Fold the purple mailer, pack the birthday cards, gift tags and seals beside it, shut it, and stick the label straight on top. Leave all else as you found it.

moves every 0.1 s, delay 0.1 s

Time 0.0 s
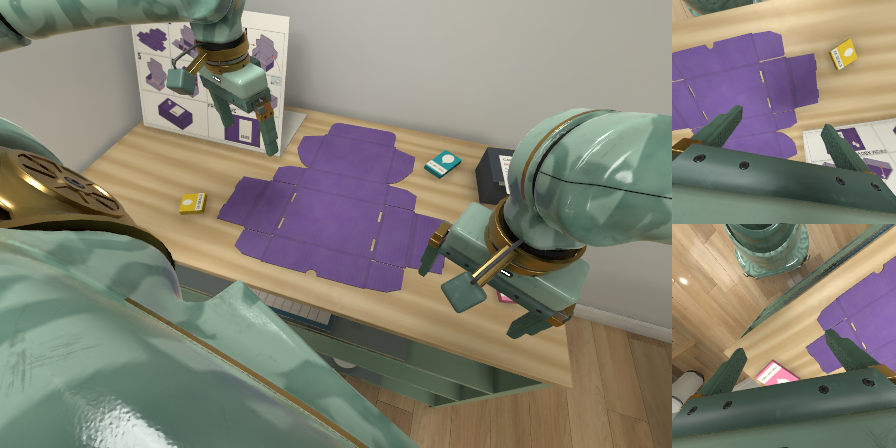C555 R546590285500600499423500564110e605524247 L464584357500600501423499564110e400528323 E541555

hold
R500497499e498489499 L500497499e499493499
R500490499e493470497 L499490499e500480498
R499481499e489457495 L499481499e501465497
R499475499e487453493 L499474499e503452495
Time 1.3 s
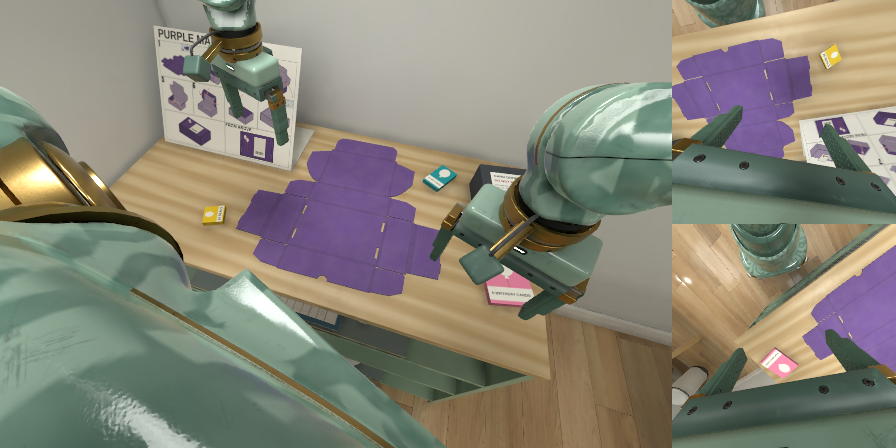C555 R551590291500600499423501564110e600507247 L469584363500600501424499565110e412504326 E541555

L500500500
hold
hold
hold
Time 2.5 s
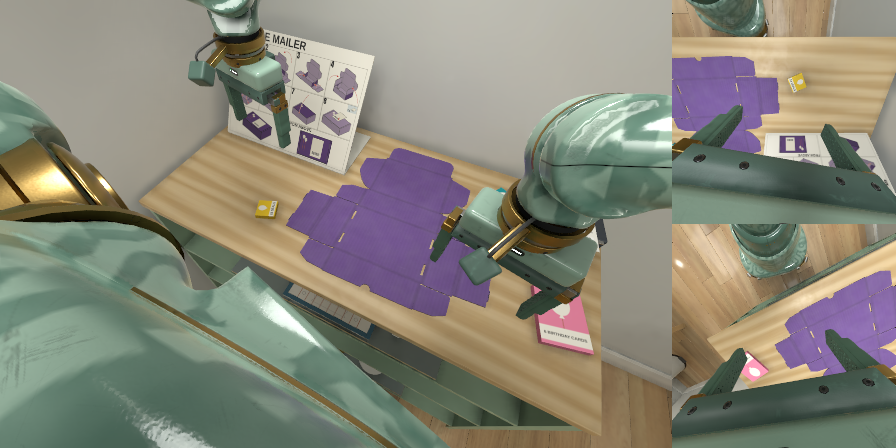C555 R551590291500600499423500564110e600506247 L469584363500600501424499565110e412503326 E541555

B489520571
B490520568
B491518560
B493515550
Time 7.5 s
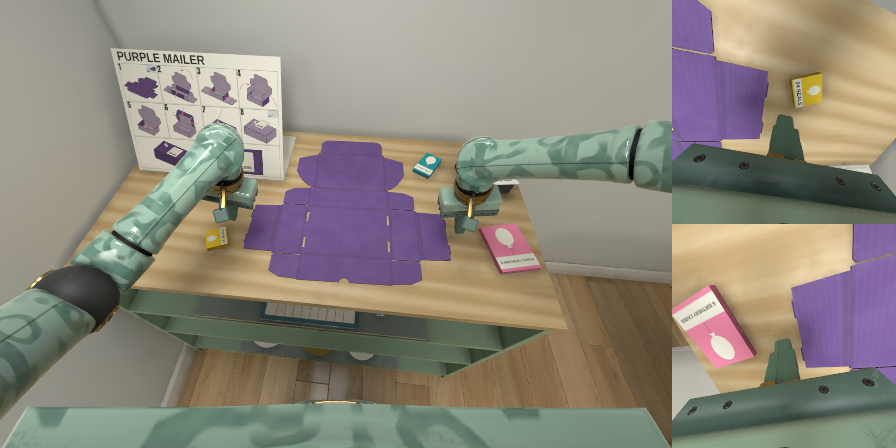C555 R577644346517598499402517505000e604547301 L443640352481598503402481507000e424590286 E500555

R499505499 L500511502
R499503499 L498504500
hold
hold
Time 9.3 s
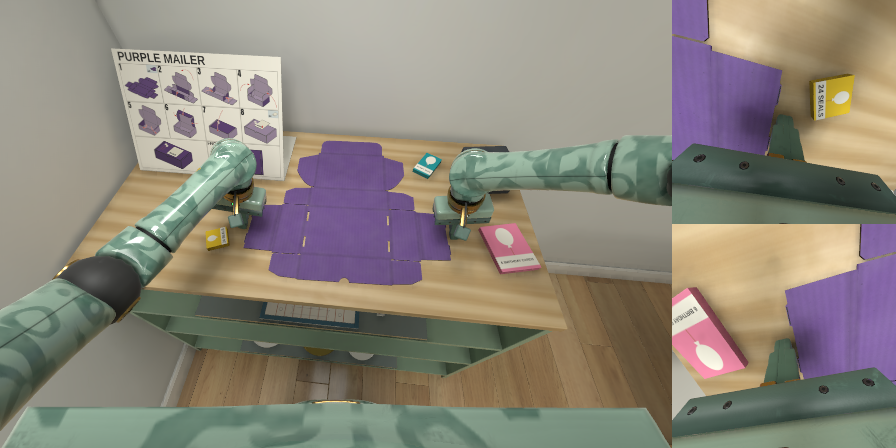C555 R576650346517598499402517505000e601552302 L444649354483598501402483505000e426591286 E500555

R498500500 L502500500
R496500500 L505500500
R493500500 L507500499
R493500498 L507499497
R497499490500499500500 L506499485500499500500
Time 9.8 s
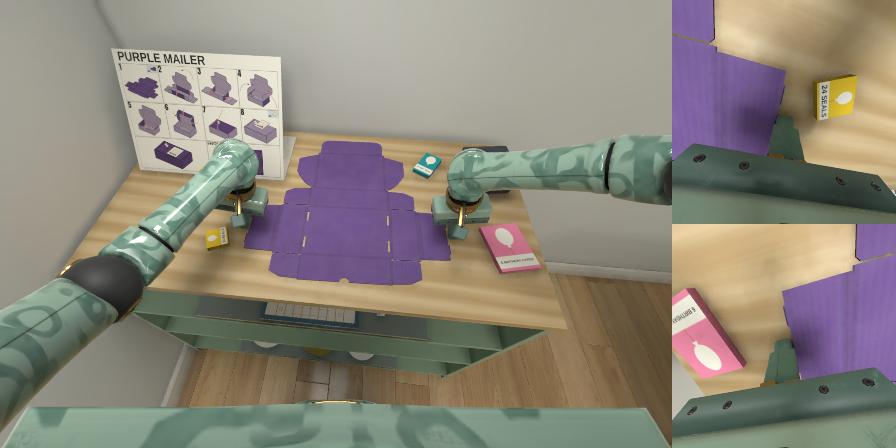C555 R575650346518598499402518505000e600552302 L446649353483598501402482505000e427591286 E500555

R501499482500498501500 L505499471500497500500
R503500477500497501500 L506499463500497499500
R504500476500497501500 L506499462499497499500
R504500476500497500500e518501488 L507500463499497499500
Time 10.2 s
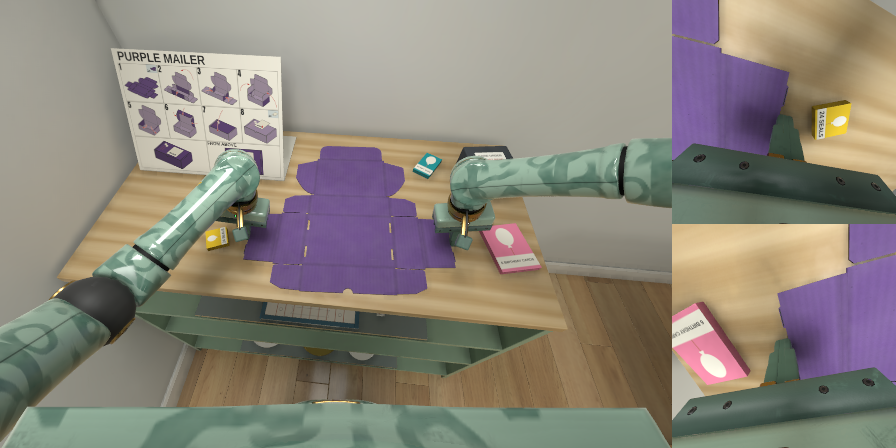C555 R576650339518598500402518502000e606550300 L448649342482598501402482502000e422598276 E500555

R503499479499497500500e515502489 L506500465499497499500
R501495486499498502500 L505495477499498498500
R499490494500499503500 L503490491499499497500
R496486499500500504500 L504486499499500496500
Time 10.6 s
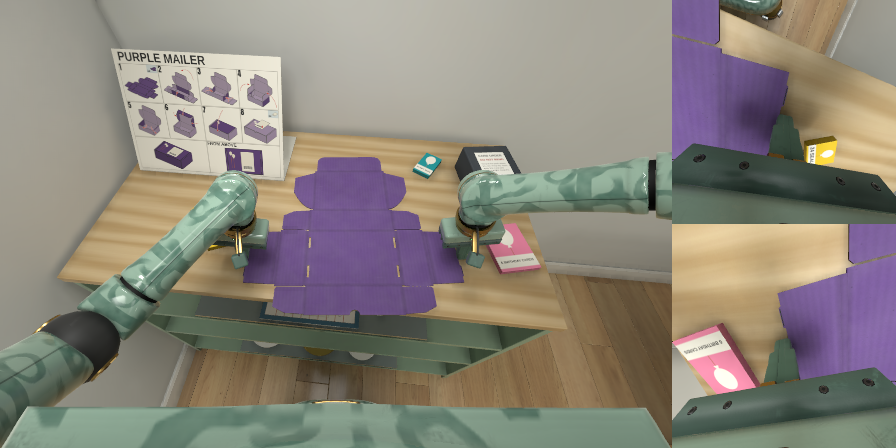C555 R577649332517599501401517498000e612549296 L449648331483599500401483498000e419601270 E500555

R494482500500500505500 L507483500500500495500
R491481500500500508500 L510482499500500492500
R488483499500500511500 L512483499500500488500
R486486500500500513500 L514486500500500487500
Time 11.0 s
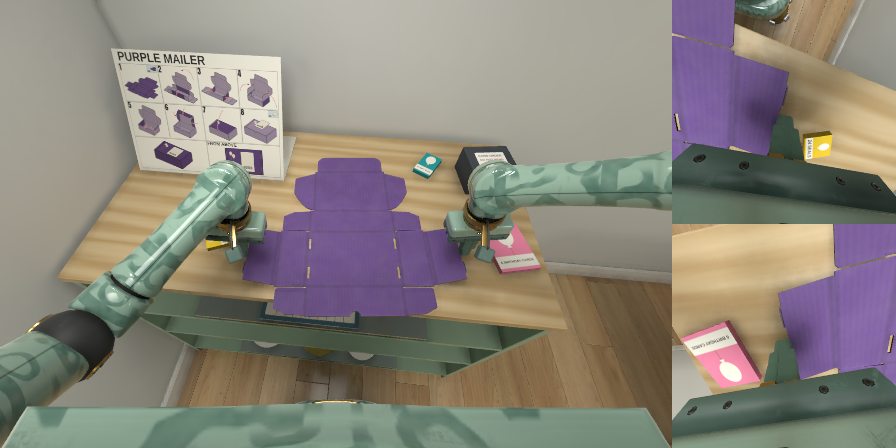C555 R575641332507600501400507498000e616546293 L452640331494600500400494498000e417600271 E500555

R489491500499500513500 L511490499499500487500
R507502500499500510500 L496496500499500490500
R524513500500500507500 L485501500500500493500
R522520500501500505500 L505498500500500496500
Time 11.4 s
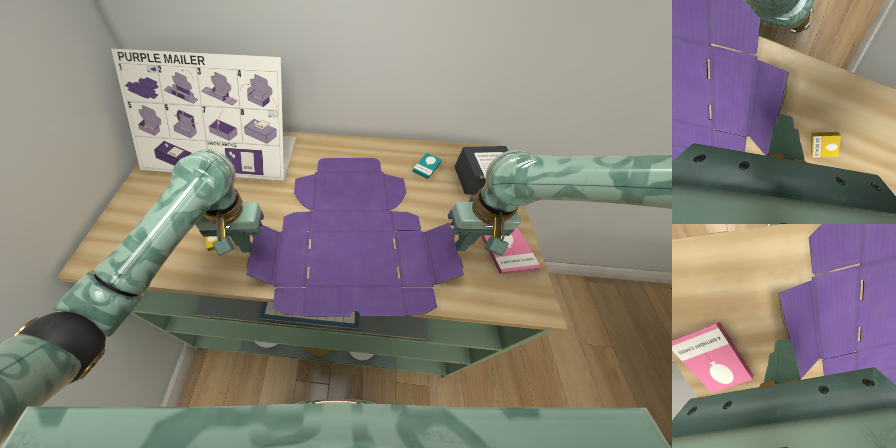C555 R576641332493600499400493498000e622548287 L452638331507600500400507498000e413599268 E500555

R510522500500500503500 L536495499500500497500e520504509
R501518500 L553496500e532506513
R498512500 L555500500500500499500e535505512
R498505499 L554501499e536503511
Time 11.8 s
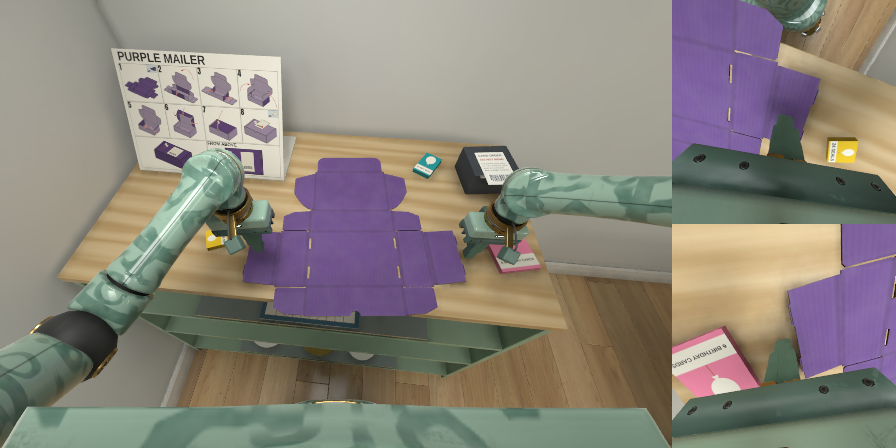C555 R579649332490599499401490498000e621552287 L467637331510599500401510498000e424601273 E500555

R499501499 L555501499501500498500e538502510
L556501500e539500509
L554504500500500498500
L548515499500500498500
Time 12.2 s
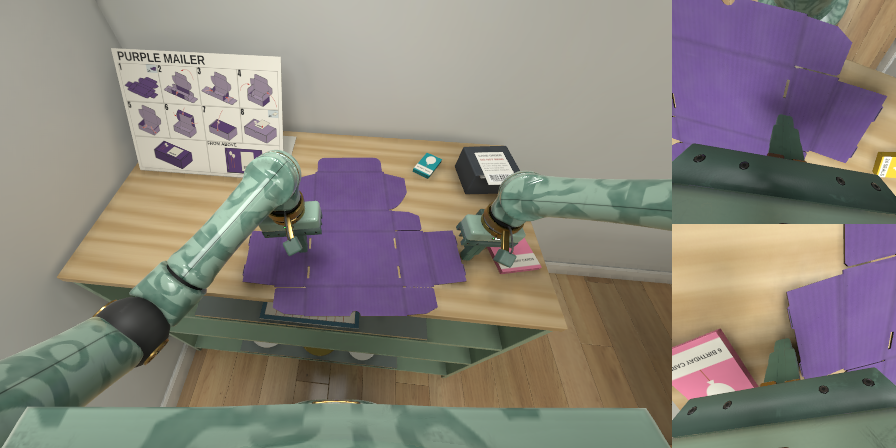C555 R579650332490599499401490498000e621552287 L493638331512599500401512498000e441601278 E500555

L539527499501500498500
L522527499
L507521499
L500511500
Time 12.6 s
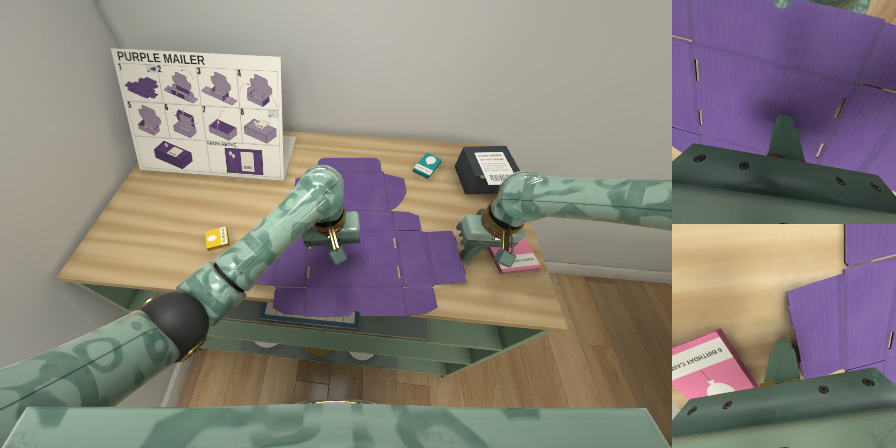C555 R579650332490599499401490498000e620552287 L504648331514599500401514498000e449601277 E500555

L499504500
hold
hold
hold
R496501500500500501500
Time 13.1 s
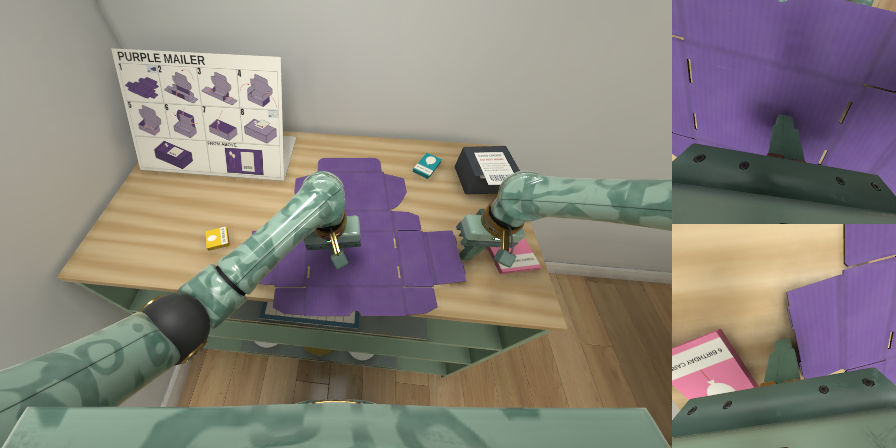C555 R579650332490599499401490498000e621552287 L504649332514599501401514498000e449601277 E500555

R492501500500500503500
R492496500500500507500
R493491500500500511500
R491488500500500512500
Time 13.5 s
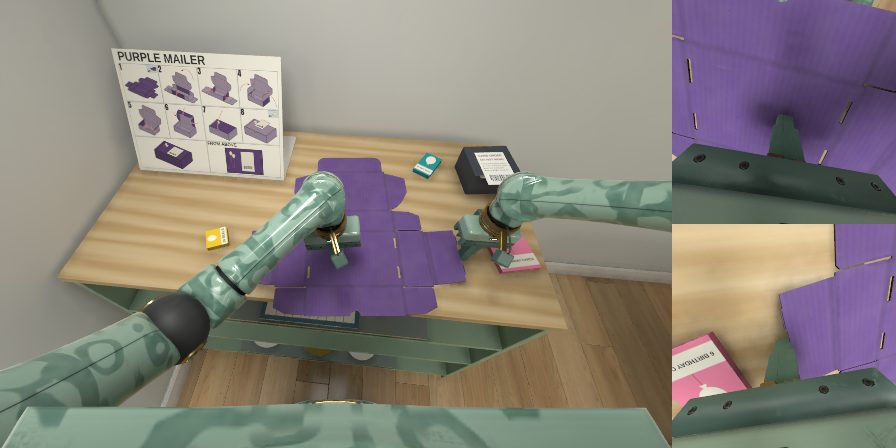C555 R577649332483598499402483498000e622553285 L504649332514599501401514498000e449601277 E500555

R488488500500500511500
R485490500500500510500
R482491500500500510500
R480493500500500510500
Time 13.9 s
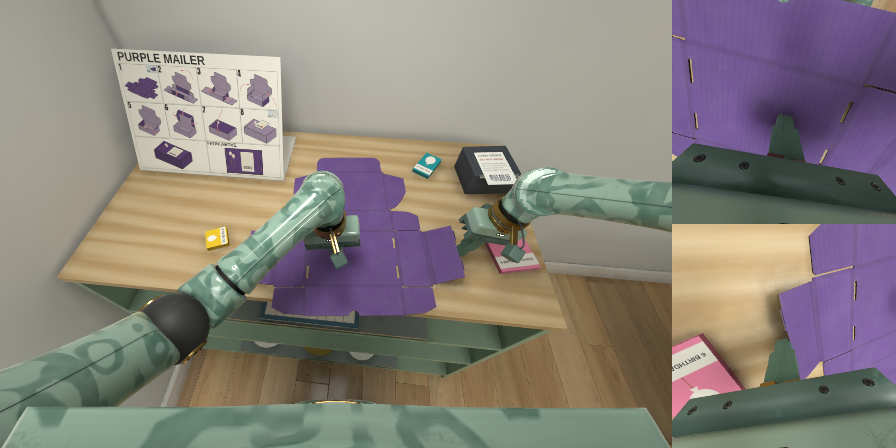C555 R571643332466594500406466499000e624553283 L504649332513599501401513498000e449601277 E500555

R479494500500499510500
R478496500500499509500
R478499499500500507500e496503504
R486506499500500504500
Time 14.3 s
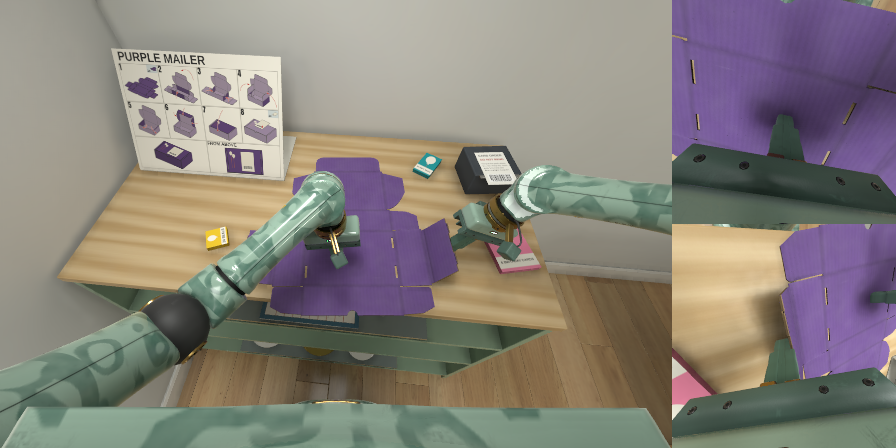C555 R564642332455589499411455498000e624555283 L504649332514599501401514498000e449601277 E500555

R494513500
R500517500
R501515500
R499506500
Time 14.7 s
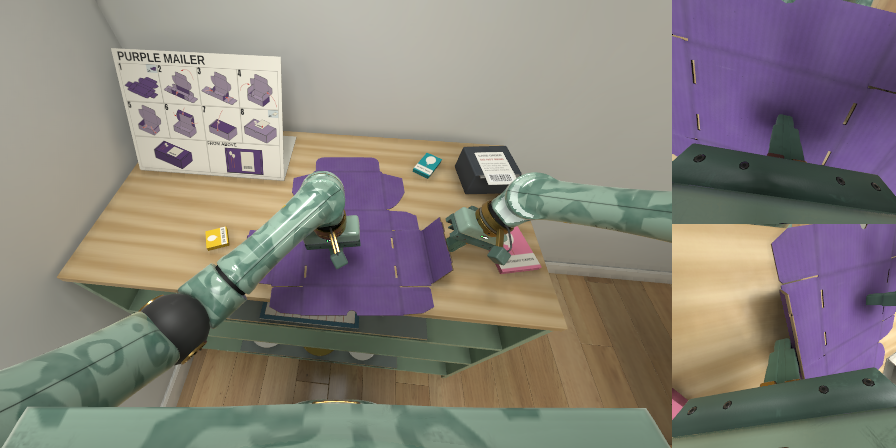C555 R562647332453588499412453498000e622558284 L504649332513599501401513498000e449601277 E500555

R497496500
R496489500
R495486500
R493484500
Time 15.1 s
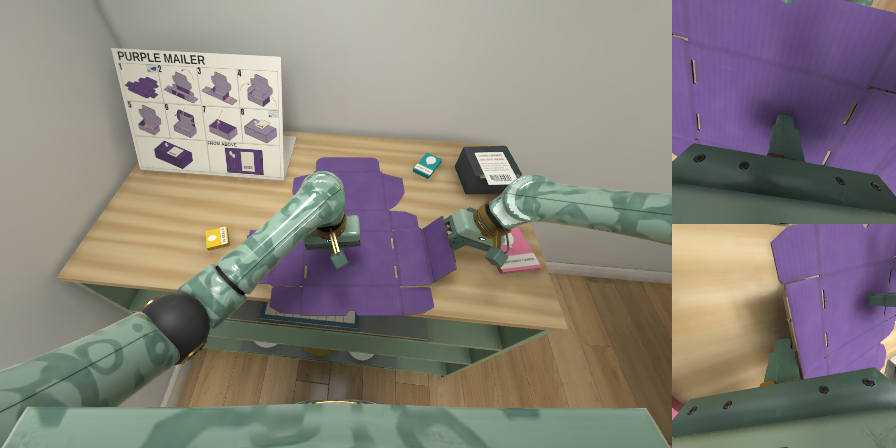C555 R561645332453588499412453498000e622556284 L504649332514599501401514498000e449601277 E500555

R491482500
R488482500500500498500
R488482500500500496500
R504482500500500494500
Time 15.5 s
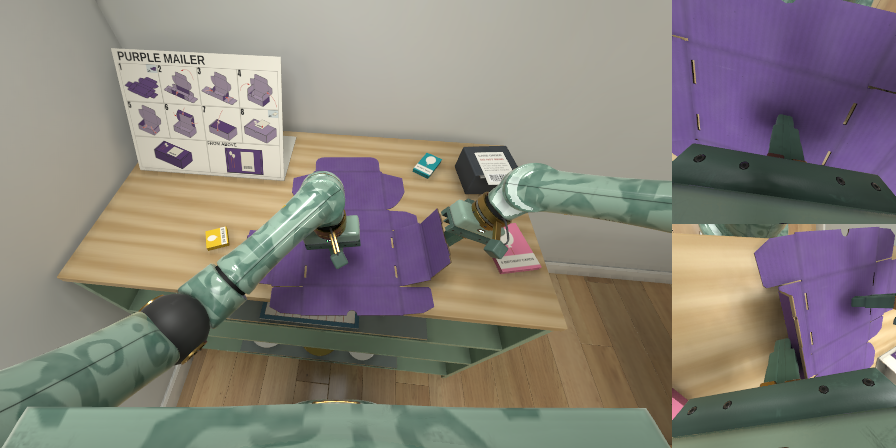C555 R556637332455589499411455498000e622552286 L504649332514599501401514498000e449601277 E500555

R521480500500500493500 L499499499
R522470500500500493500 L496482499
R509462499500500494500e506474497 L489464499
R484472499500500494500 L471468500500500501500
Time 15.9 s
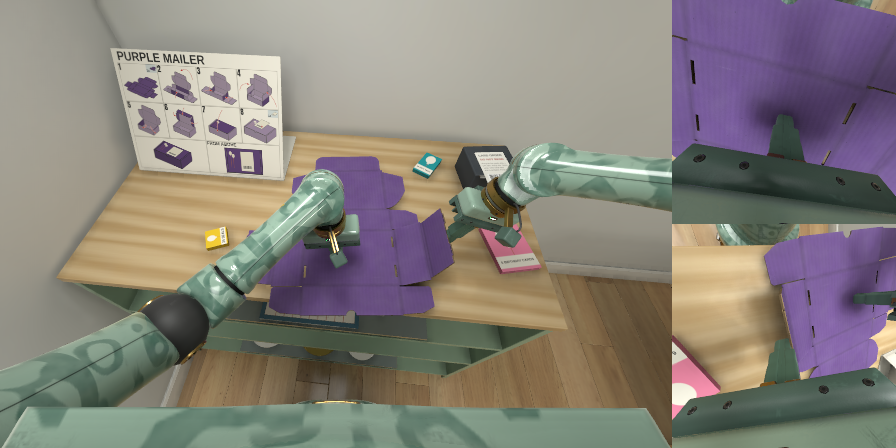C555 R562624332465594500406465498000e625543283 L502641331514599501401514498000e447601277 E500555

R462490499499500494500 L454484500
R451503500499500494500 L446495501499500501500
R449509499500500495500 L444498501
R451513499500500495500 L444497500e463500490
